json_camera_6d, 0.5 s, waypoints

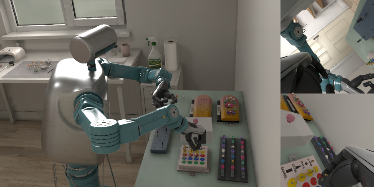R 225 216 1321, 15 87 46, 96 -24 13, 0, tips 16 39 125, 16 55 126, 6 44 69. L 131 50 1399, 55 43 -72, 84 -32 45, 7, tips 18 -31 106, 18 -63 108, 7 -43 74. Base. Camera 879, -9 -89 -45
{"right": {"position": [0.225, 0.216, 1.321], "rotation": [-0.225, -0.424, 0.877, 0.963, -0.236, 0.133], "gripper": 0.000, "thumb": [0.016, 0.039, 0.125], "index": [0.016, 0.055, 0.126], "middle": [0.006, 0.044, 0.069]}, "left": {"position": [0.131, 0.050, 1.399], "rotation": [0.033, 0.844, 0.536, 0.835, -0.318, 0.449], "gripper": 0.007, "thumb": [0.018, -0.031, 0.106], "index": [0.018, -0.063, 0.108], "middle": [0.007, -0.043, 0.074]}, "base": [0.000, 0.000, 0.000]}

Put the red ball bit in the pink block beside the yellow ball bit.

{"right": {"position": [0.226, 0.221, 1.324], "rotation": [-0.226, -0.423, 0.877, 0.962, -0.237, 0.134], "gripper": 0.000, "thumb": [0.017, 0.045, 0.123], "index": [0.017, 0.049, 0.124], "middle": [0.006, 0.044, 0.070]}, "left": {"position": [0.131, 0.050, 1.399], "rotation": [0.033, 0.844, 0.535, 0.835, -0.318, 0.449], "gripper": 0.008, "thumb": [0.017, -0.030, 0.106], "index": [0.018, -0.063, 0.108], "middle": [0.007, -0.043, 0.073]}, "base": [0.000, 0.000, 0.000]}
